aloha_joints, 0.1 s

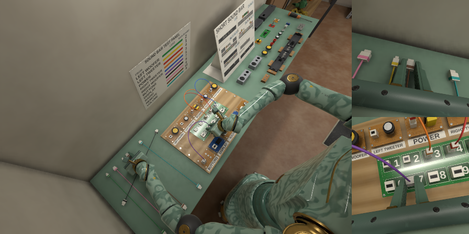R joints 94 8 -105 91 74 -83 110, 556 36 49, 51 8 -86, 16 -99 0, 17. L joints 65 43 -65 51 38 -24 -129, 745 472 16, 83 16 -53, 18 -98 -1, 17. Torso joints 255. Base. Camera 357 392 869, 40 -28 -87, -66 -75 -6
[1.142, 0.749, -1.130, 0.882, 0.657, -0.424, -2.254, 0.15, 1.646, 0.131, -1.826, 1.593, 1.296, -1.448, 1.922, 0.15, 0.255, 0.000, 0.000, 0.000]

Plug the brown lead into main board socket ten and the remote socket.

[1.142, 0.749, -1.130, 0.882, 0.657, -0.424, -2.254, 0.00, 1.645, 0.134, -1.824, 1.593, 1.302, -1.443, 1.916, 0.29, 0.255, 0.000, 0.000, 0.000]
